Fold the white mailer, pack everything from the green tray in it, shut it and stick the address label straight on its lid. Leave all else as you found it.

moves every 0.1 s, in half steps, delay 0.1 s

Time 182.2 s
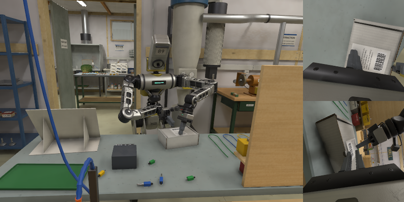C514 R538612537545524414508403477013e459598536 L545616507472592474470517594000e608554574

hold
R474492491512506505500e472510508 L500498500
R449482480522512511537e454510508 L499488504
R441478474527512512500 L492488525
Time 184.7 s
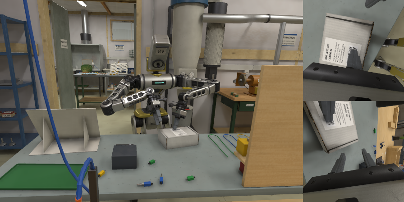C514 R514603515528574439522433429050e431585533 L539617528472593474470517594000e614553580

L531428503500500500540
L552434507500500500540
L568438510500500500533
L576436512
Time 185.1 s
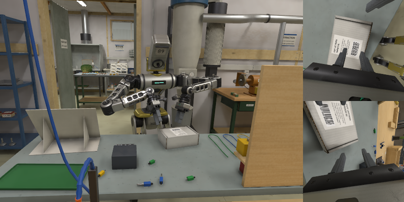C514 R514603515528574439522433429050e431584533 L547603529472592474470518594054e621545588

L579434512
L575440511
L544464506
L514488502
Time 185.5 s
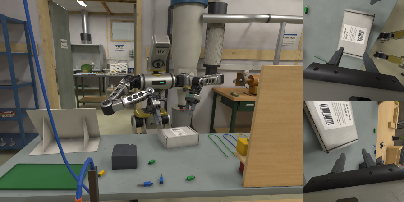C514 R514603515528574439522433429050e431584533 L563589531472592474470518594060e628542599

hold
hold
hold
hold
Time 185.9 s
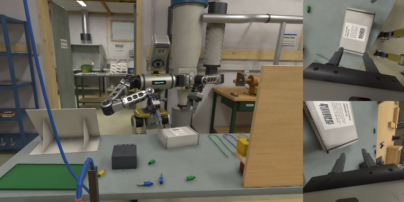C514 R514603515528574439522433429050e431584533 L564589531472592474470518594060e627542599

hold
hold
hold
hold
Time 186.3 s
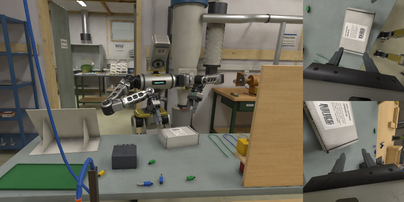C514 R514603515528574439522433429050e431584533 L563589531472593474470518594060e627542599

hold
hold
hold
hold
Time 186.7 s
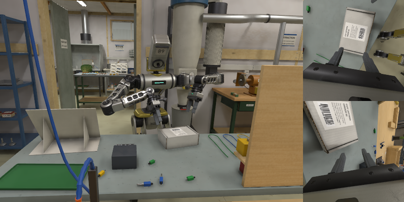C514 R514603515528574439522433429050e431584533 L563589531472593474470518594060e627542599

done
